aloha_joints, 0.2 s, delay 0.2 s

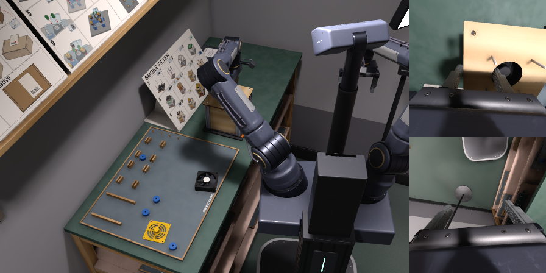R joints -23 10 10 99 -19 83 37, 362 -105 274, 0 0 -100, 0 100 0, 110. L joints 45 29 43 84 -41 76 81, 480 383 153, 0 0 -100, -97 26 0, 62. Torso joints 525. Base. Camera -1021 200 1345, 70 15 -70, 15 -99 -7
[0.779, 0.512, 0.756, 1.463, -0.714, 1.328, 1.408, 0.56, -0.405, 0.175, 0.173, 1.730, -0.324, 1.444, 0.653, 1.00, 0.525, 0.000, 0.000, 0.000]

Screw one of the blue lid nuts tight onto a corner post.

[0.759, 0.478, 0.763, 1.411, -0.682, 1.400, 1.384, 0.56, -0.405, 0.175, 0.173, 1.730, -0.324, 1.444, 0.653, 1.00, 0.525, 0.000, 0.000, 0.000]
